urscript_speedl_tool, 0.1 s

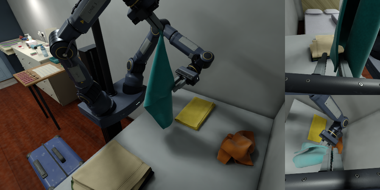R 54 140 644, 61 77 21, 78 -53 -33, 3. L 114 413 623, -79 38 -48, -51 0 86, 24. Base. Camera 1600, -4 58 81, 100 8 0

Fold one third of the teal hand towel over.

speedl(in_tool([0.000, 0.000, 0.000, 0.00, 0.00, 0.00]), a=5) # right
rq_move(241) # right
speedl(in_tool([0.000, 0.000, 0.000, 0.00, 0.00, 0.00]), a=5) # left
rq_move(199) # left
set_base([0.000, 0.000, 0.00])
